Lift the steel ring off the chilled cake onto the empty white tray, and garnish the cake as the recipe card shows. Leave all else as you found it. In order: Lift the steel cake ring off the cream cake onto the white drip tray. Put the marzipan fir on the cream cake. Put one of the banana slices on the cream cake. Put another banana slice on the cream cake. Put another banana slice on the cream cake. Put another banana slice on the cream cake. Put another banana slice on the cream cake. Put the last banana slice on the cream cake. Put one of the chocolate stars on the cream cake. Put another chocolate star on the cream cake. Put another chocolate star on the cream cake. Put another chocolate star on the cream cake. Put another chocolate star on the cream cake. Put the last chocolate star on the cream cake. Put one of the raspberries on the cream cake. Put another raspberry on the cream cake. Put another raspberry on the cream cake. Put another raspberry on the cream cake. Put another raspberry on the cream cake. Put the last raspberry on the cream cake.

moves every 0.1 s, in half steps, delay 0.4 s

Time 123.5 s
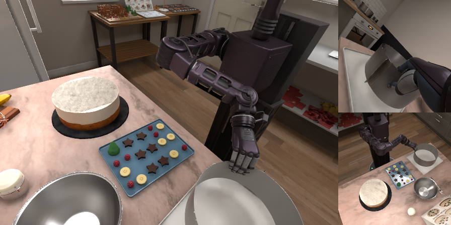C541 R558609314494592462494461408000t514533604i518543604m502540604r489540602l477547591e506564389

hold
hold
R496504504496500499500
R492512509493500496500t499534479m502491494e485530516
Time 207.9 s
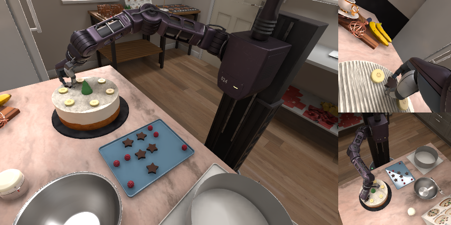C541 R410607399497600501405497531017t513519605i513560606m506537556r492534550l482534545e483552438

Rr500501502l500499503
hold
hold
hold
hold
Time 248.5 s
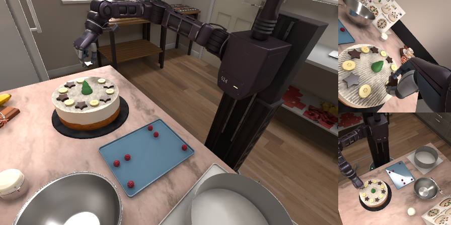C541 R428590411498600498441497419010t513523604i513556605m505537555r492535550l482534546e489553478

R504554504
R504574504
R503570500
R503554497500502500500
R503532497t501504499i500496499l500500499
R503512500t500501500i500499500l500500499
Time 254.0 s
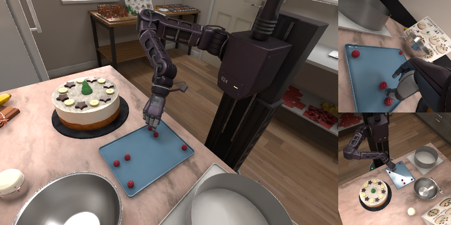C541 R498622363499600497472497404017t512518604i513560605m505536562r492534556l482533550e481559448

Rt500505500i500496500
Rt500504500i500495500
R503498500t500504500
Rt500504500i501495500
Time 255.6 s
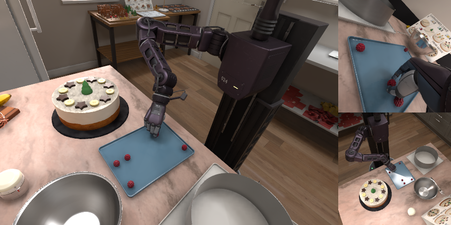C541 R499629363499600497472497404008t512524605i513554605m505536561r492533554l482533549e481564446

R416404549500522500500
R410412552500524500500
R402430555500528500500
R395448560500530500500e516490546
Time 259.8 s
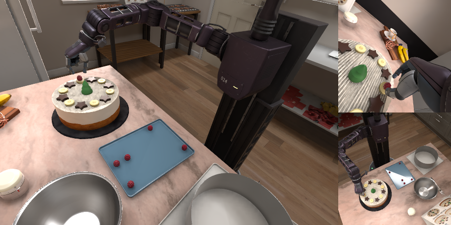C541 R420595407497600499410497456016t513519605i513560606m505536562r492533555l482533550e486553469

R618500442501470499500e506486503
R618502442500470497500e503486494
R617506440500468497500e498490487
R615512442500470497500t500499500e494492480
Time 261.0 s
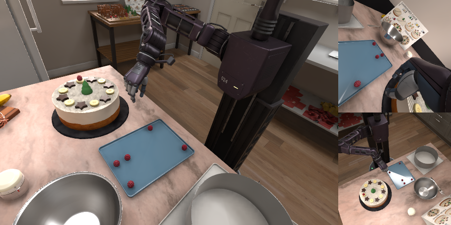C541 R481603377497600498448497415017t513519605i513560606m505536562r492533555l482533550e486548465

hold
hold
hold
hold
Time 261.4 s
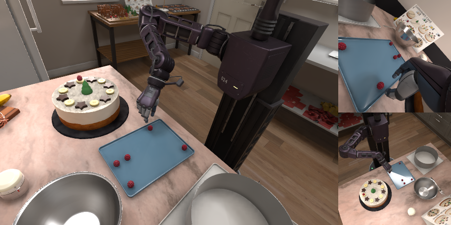C541 R491619372498600498455497410018t512518605i513560606m505536562r492533555l482533550e482556456

R507520496
R511540491499500499500
R510550493
R507544496
R504532499499500501500
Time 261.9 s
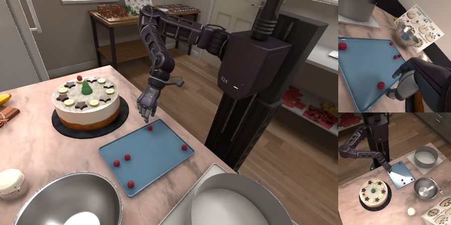C541 R491619372498600498455497411018t512518605i513560606m505536562r492533555l482533550e482556456

R504520499t500505500i500494500
hold
Rt500505500i500493500
Rt500505500i500493500
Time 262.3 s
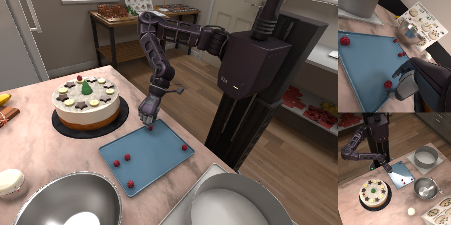C541 R492627371499600497455497411018t512518605i513560606m505536562r492533555l482533550e481563454

Rt500504500i501493500
Rt500501500i500496499
Rt500501499m500500499r500500499
Ri500498499l500500499
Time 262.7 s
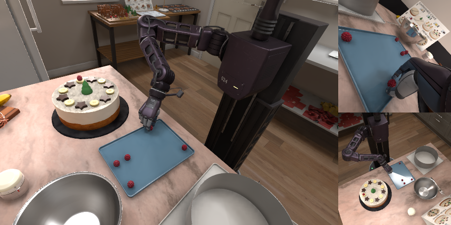C541 R493630371499600496455496411010t513523605i513554606m505536562r492533555l482533550e481565454

hold
hold
R501484499
R500462500500502500500
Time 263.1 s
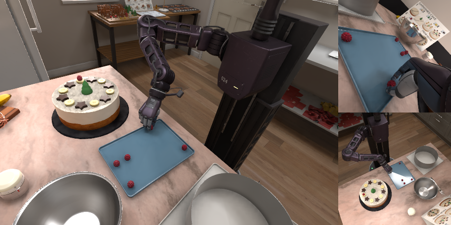C541 R493630371499600496455496411009t512522605i513551606m505536562r492533555l482533550e481565454

R490426502501508501500e507442510
R477396506501512501500
R456384511501512501500
R437388514501512499500
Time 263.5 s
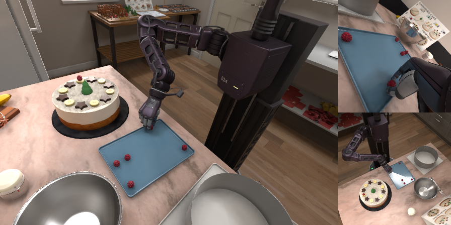C541 R493629371499600496455496411009t512523604i513551606m505536561r492533555l482533549e481564454

R421400518501514499500
R408408520500516500500
R398430521500520500500
R387450524500522500500e506488511
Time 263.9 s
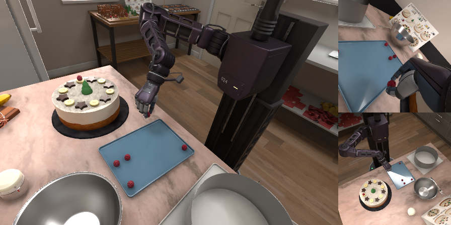C541 R487611372498600497450496414009t512523604i513551606m505536561r492533555l482533549e483552458

R379472527501524501500e500498500
R375486529500526503500e496504490
R372498529500528503500e493510482
R375502529500528503500
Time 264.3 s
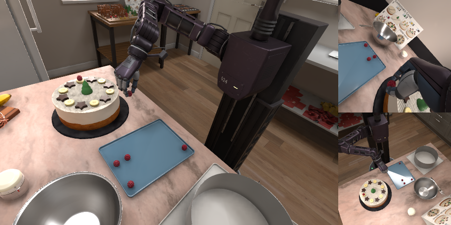C541 R469593376498600497440497420009t512523604i513551606m505536561r492533555l482533549e486546463

R375500529501530501500
R373500527501530501500
R373500527500528503500
R383502526500526503500
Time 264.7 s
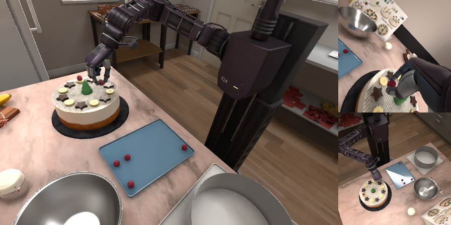C541 R444589381498600498428497431009t512523604i513551606m505536561r492533555l482533549e486546462

R424502518500518503500
R469500506
R497500500
hold
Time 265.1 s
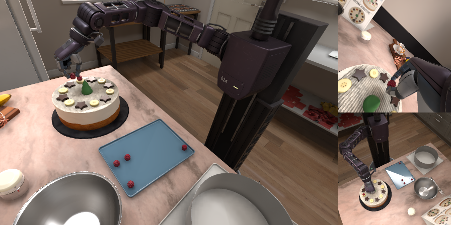C541 R419589387498600498416497447009t512523604i513551606m505536561r492533555l482533549e483550451

hold
hold
R503524497
R503548497
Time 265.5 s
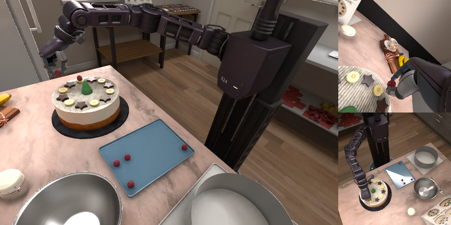C541 R408589389497600498412497453009t512523604i513551606m505536561r492533555l482533549e483552443

R501562499
R503558500e494522506
R503542500e497512503
R504526499t501501500m500500499r500500499
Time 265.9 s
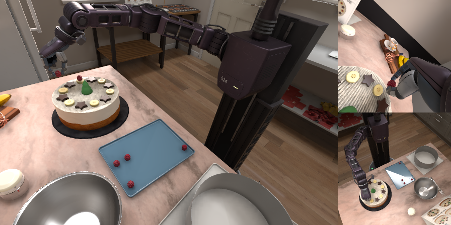C541 R408591389497600499412497453009t512523604i513551606m505536561r492533555l482533549e482553444

R504510499i500499500m500500499
Rt500499500i500501500m500500501r500500501
Rt500497500i500503500m500500501r500500501
Rt499495500i499506500
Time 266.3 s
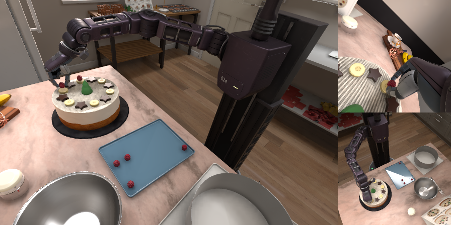C541 R408602389497600499412497453009t512523604i513551606m505536561r492533555l482533549e482557445

Rt500495500i500508500l500500501
Rt500499500
Rt500501500m500500501
hold
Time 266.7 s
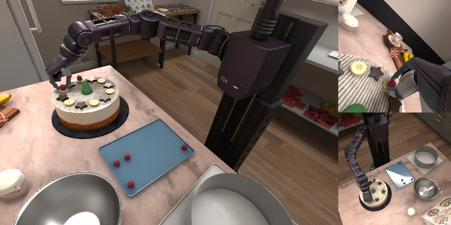C541 R408604389497600499412497453011t513521604i513552606m506536562r492533555l482533549e481558445

hold
R503480500
R506458497
R520434486500496500500
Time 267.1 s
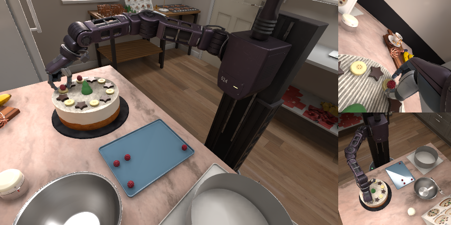C541 R408604389497600499412497453017t513518604i513560606m506536562r492533555l482533550e481558445

R539428471500490500500
R567448448500484500500
R589476431500480500500e507470510
R599496424500478500500
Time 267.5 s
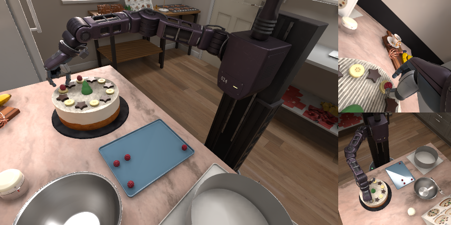C541 R409599389497600498412496453017t513519604i513560606m506536563r492533555l482533550e482556445

R604500422500478500500
R603500419500478500500
R603500419501476499500e505484474
R603510419500476497500e505486469
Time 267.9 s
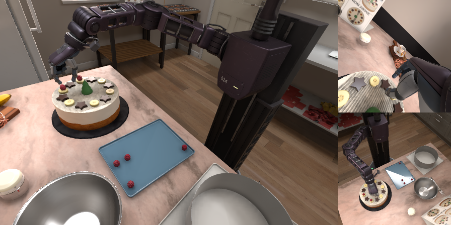C541 R422590378497600498418496444017t513519604i513560606m506536563r492533555l482533550e483550446

R601522422499478499500
R597540426500478500500
R588556432500480500500
R581574437500482500500
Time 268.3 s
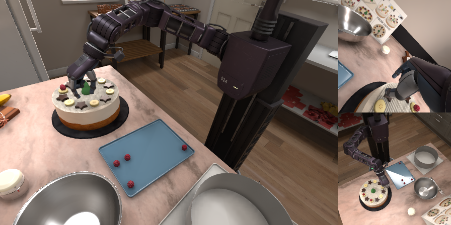C541 R442591363497600498427497431017t513519604i513560606m506536563r492533555l482533550e484546444

R573586442499484499500t500499500e499534452
R570592445500484500500e502538446
R566586450500484500500e503542448
R546556467e504528465
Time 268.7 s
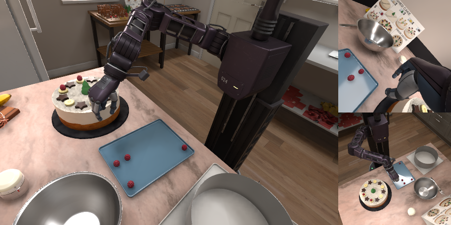C541 R459598350497600498437497422017t513519604i513560606m506536563r492533555l482533550e485547436

hold
R506502500
R501498501
hold
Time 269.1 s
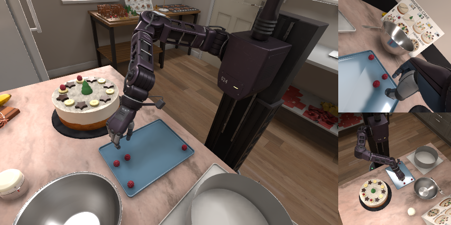C541 R473616339498600498446497416018t513518604i513560606m506536563r492533555l482533550e485555425

R504510496
R508530491
R511544491499500499500
R508546494
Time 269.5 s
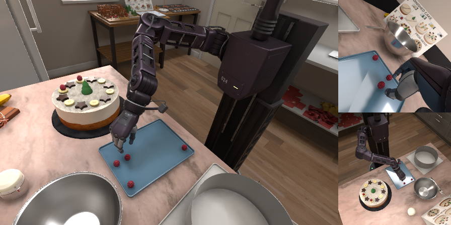C541 R475619337498600497447497415018t513518604i513560606m506536563r492533555l482533550e485556423

R504538499
R503526500
R503514500t500505500i500493499
hold
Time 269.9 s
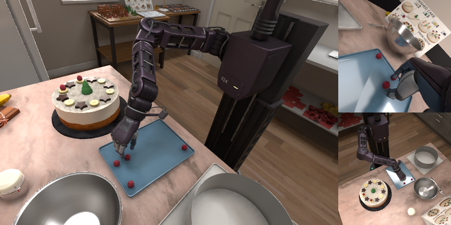C541 R476625336499600497447497415018t513518604i513560606m506536563r492533555l482533550e485559422

Rt500505500i500494500
Rt500505500i500496500
Ri500496500
Rt500501499i500498499
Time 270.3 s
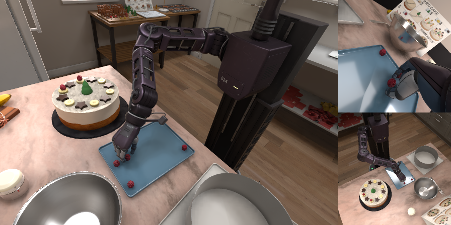C541 R476630336499600497447497415014t513520605i513557605m506536563r492533555l482533550e485563421

Rm500500499
Rr500501499l500500499
Rm500500498
Ri500499500
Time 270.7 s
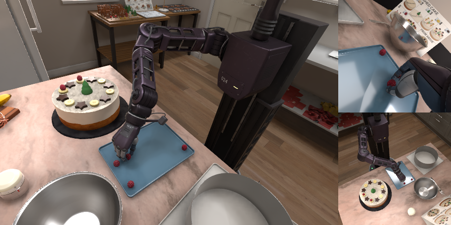C541 R476630336499600497447497415008t513524605i513553606m506536563r492533555l482533550e485564421

hold
R503496500
R503480500
R500456500500502503500
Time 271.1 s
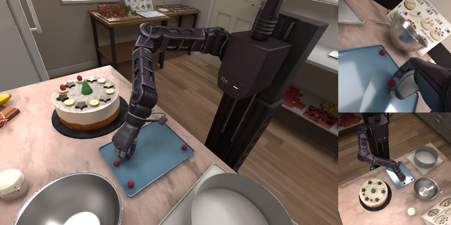C541 R476630336499600497447497415009t513523604i513552605m506537561r492534554l482533549e485564421

R487422510500508503500e502450513
R471394522501512501500e503432525
R450386538500514500500e502432541
R431392548500516500500
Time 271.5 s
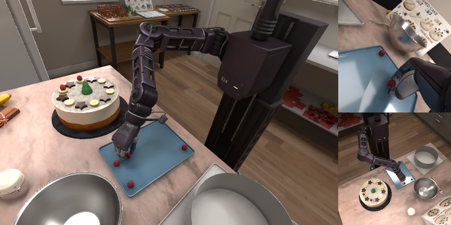C541 R476627336499600497447497415009t513523604i513553605m506537561r492534554l482533549e485563421

R417404556500520500500
R413412561500520500500
R406428565500522500500t500501500
R399448569501524501500
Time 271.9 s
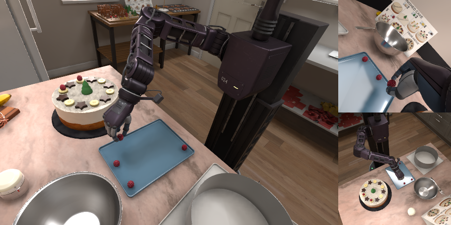C541 R469608341498600497440496420009t513523604i513553605m506537561r492534554l482533549e485551427

R392468574501528501500e498498525
R388484578501530501500e496504518
R389494577500530500500e494514509
R395498574500528500500e494520500
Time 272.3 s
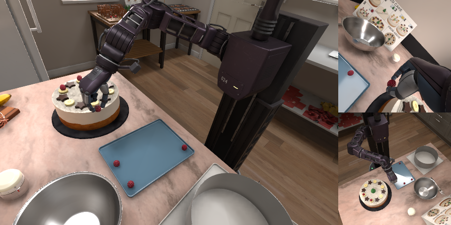C541 R450592354498600497429496429009t513523604i513553605m506537561r492534554l482533549e485546436

R431498548500518503500
hold
R500498500
hold
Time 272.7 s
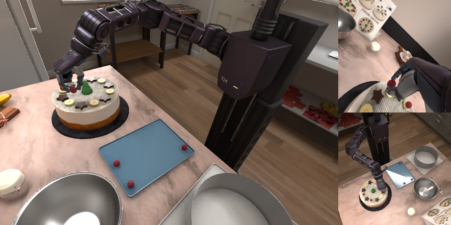C541 R427589369498600498417497445009t513523604i513552605m506537561r492534554l482533549e484547440

hold
R500524497500500500500
R500550494
R501566496
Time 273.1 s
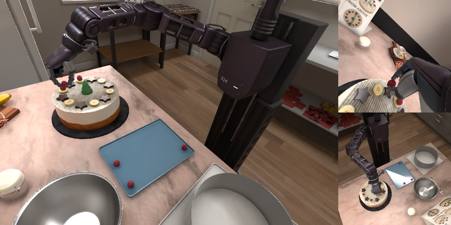C541 R421589373496600498414496450009t513523604i513552605m506537561r492534554l482533549e484549440

R501560499
R503544500501500499500
R504528499
R504512499500500500500t500501500
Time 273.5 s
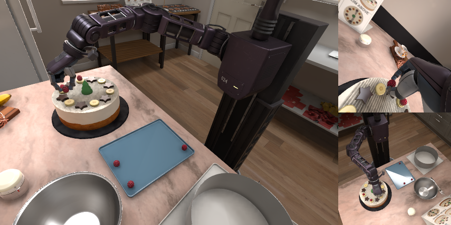C541 R420595373496600498414496450009t513523604i513552605m506537561r492534554l482533549e483551440

Rt500499500i500501500
Rt500496500i500504500
Rt500495500i500505500
Rt500498500i500505500
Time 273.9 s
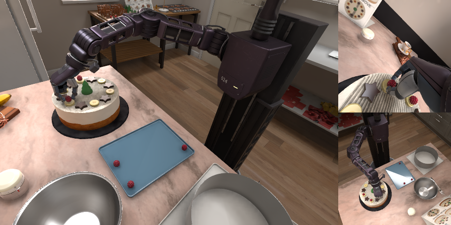C541 R421604372497600499414497450009t513523604i513552605m506537561r492534554l482533549e482555440

Ri500504500m500500501r500500501l500500501
hold
Rm500500502
hold
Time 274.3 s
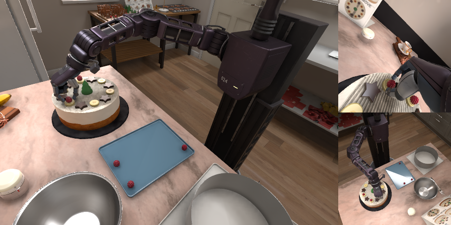C541 R421604373497600498414497450014t512520604i513556605m506537561r492534554l482533549e482556440

hold
R503478500
R507456498e506476500
R525434494500492500500e507464510
R552430486500480500500e509460522
R586448480500466500500
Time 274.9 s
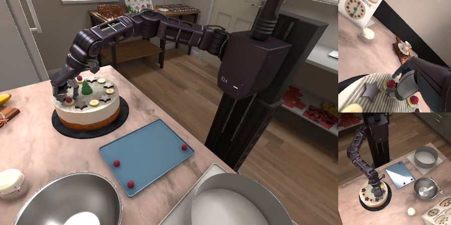C541 R420604373497600498414497450016t512519604i513560605m506536563r492534555l482533550e482556440

R613478476500456500500
R627496470500452500500
R631502468499450499500
R632508467499448499500e502496521
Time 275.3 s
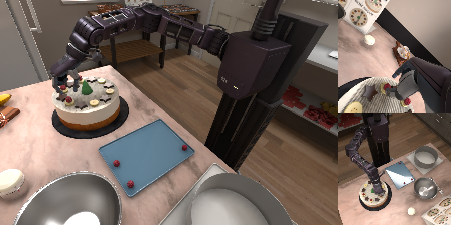C541 R425593371497600498417496445016t512519604i513560605m506536563r492534555l482533550e483550442

R630514470501450499500t500499500
R628524468501450499500
R625534468500452497500
R624544470499452499500
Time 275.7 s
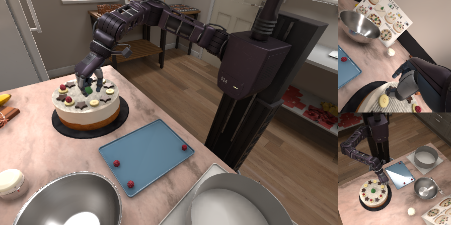C541 R448590366497600497438496422016t512519604i513560605m506536563r492534555l482533550e484547450

R620552471499454499500e494518477
R620556471500454500500e494518466
R618558473501454499500i499501500e494522458
R617556471501454499500e495526448
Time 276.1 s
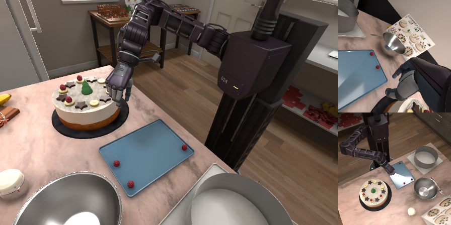C541 R473595360498600497468496405017t512519604i513560605m506536563r492534555l482533550e484548451

R617556471500454500500i500501500e498526442
R616556473500454500500e500530436
R609552474500458500500e505530432
R573534482500472497500
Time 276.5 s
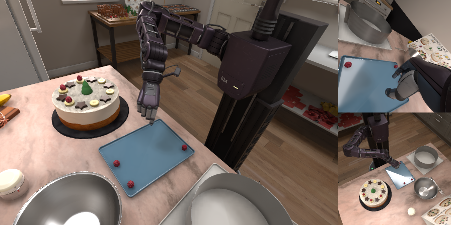C541 R496605355499600496499496400017t512519604i513560605m506536563r492534555l482533550e483551445

R531514491
R506502500
hold
hold
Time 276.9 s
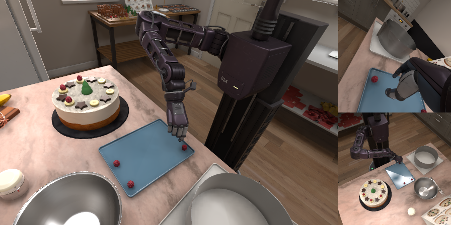C541 R519617350500600497530497405017t512519604i513561605m506536563r492534555l482533550e483557432

R507520501
R513540504500500503500
R513550504
R509544503
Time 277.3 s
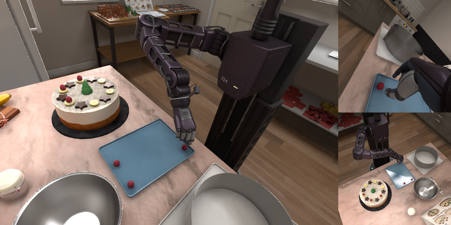C541 R523618349502600497534496406017t512519604i513561605m506536563r492534555l482533550e483558429

R504532501
R503520500t500504500i500496500
hold
Rt500504500i500495500
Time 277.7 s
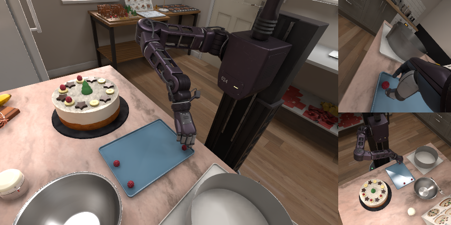C541 R524625350501600497534497406017t512519604i513561605m506536563r492534555l482533550e483562428

Rt500503500i500495500
Rt500503500i500495500
Rt500503500i500495500
Rt500501500i500499500
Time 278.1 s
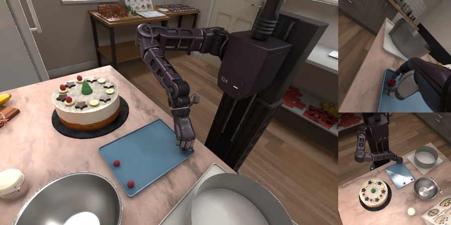C541 R524629350501600497534497406013t512521604i513558605m506536563r492534555l482533550e483566428

Ri500498499m500500499
Ri500499499r500500499l501500499
Rt500502500i500497500m500500498
hold
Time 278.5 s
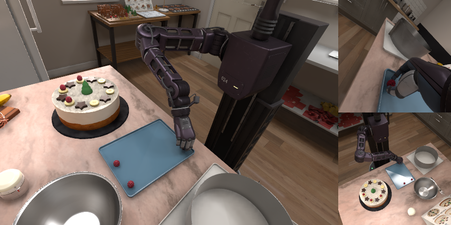C541 R524629350501600496534496406008t513524604i513553606m506536563r492534555l482533550e483566428

hold
hold
hold
R501488499
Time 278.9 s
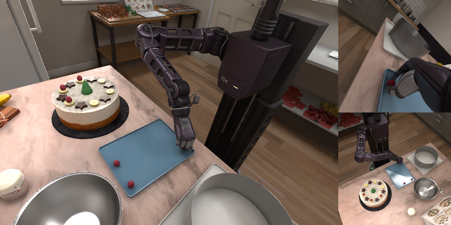C541 R524629350501600496534496406008t512524605i513553606m506537561r492534554l482533549e483566428

R500470500500504500500
R486436503500512500500e500454517
R468412510501522499500e501438534
R437414519501530499500e498442557
R411432528500534500500e498462568
R396442533500536500500e500470572
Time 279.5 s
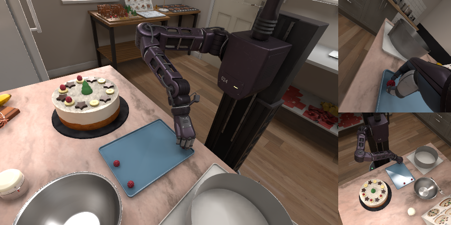C541 R524627350501600496533496406008t512524605i513552606m506537561r492534554l483533549e483565428

R393444533500536500500e502474569
R394446531500534500500e505478561
R394446531501534501500
R394446531501536501500
